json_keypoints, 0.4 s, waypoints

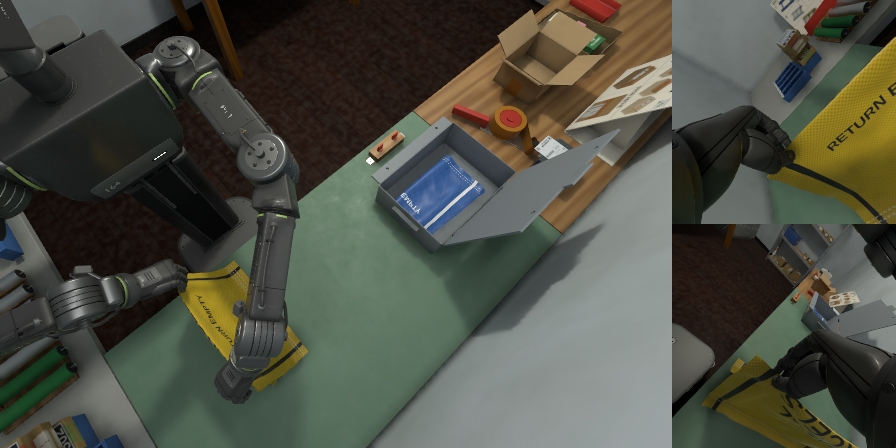R 348 -95 239, 1 -1 -100, 0 100 -1, 0, tips 13 32 104, 18 43 105, 4 44 105, -11 39 102, -23 40 92. L 608 -97 240, 13 -2 -99, 0 100 -1, 0, tips 13 -34 103, 17 -48 104, 3 -46 105, -10 -43 102, -23 -45 92. Base. Camera 691 87 951, -26 23 -94, 67 74 -1
{"right": {"points": [346.4, -93.7, 359.4, 347.5, -105.2, 239.5, 347.5, -85.2, 239.3], "thumb": [13.1, 31.6, 103.6], "index": [18.1, 43.5, 105.3], "middle": [3.7, 44.0, 105.3], "ring": [-10.9, 38.6, 102.5], "little": [-23.2, 39.9, 91.5]}, "left": {"points": [592.7, -95.7, 359.5, 608.4, -87.4, 240.3, 608.4, -107.5, 240.6], "thumb": [13.2, -34.3, 102.9], "index": [17.3, -47.7, 104.4], "middle": [3.0, -46.2, 104.7], "ring": [-10.5, -43.3, 101.8], "little": [-23.2, -44.9, 92.2]}, "base": [0.0, 0.0, 0.000]}

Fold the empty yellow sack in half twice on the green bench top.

{"right": {"points": [345.2, -172.2, 414.0, 345.2, -186.1, 294.4, 345.2, -166.1, 293.7], "thumb": [13.3, 39.8, 100.7], "index": [17.4, 37.9, 103.1], "middle": [3.1, 41.5, 103.8], "ring": [-10.7, 38.9, 102.2]}, "left": {"points": [589.5, -174.8, 413.7, 606.2, -168.3, 294.6, 606.2, -188.6, 295.2], "thumb": [13.4, -39.7, 101.0], "index": [17.1, -44.7, 103.1], "middle": [3.2, -44.1, 103.8], "ring": [-10.4, -43.9, 101.6], "little": [-23.2, -44.8, 92.2]}, "base": [-0.1, 0.0, 0.000]}
